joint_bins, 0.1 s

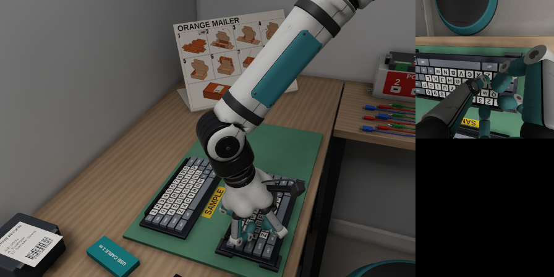R joints -46 70 68 1 62 3, 447 407 59, -25 -24 -94, 69 63 -35, 20, tips 0 0 146, 26 -8 108, 16 22 108, -16 21 108, -26 -8 109. Torso joints 865. Camera 269 909 625, 43 -71 -55, -87 -49 -4

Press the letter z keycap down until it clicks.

127 124 123 128 137 129 32 128 128 128 128 128 128 128 128 128 128 128 128 128 128 128 128
